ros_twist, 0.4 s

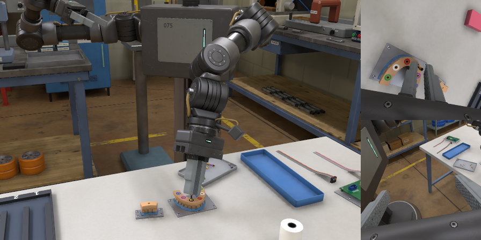R 378 -227 340, -8 90 -42, 99 13 10, 110. L 810 212 53, 50 -3 -87, 72 -54 43, 13. Camera 1464 377 480, -89 -26 -37, -28 96 0

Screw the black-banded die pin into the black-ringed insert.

right_twist: {linear: {x: 0.000, y: 0.000, z: 0.000}, angular: {x: 0.00, y: 0.00, z: 0.00}}
right_gripper: {position: 0.110}
left_twist: {linear: {x: 0.000, y: 0.001, z: 0.001}, angular: {x: -1.03, y: 0.05, z: 1.81}}
left_gripper: {position: 0.013}
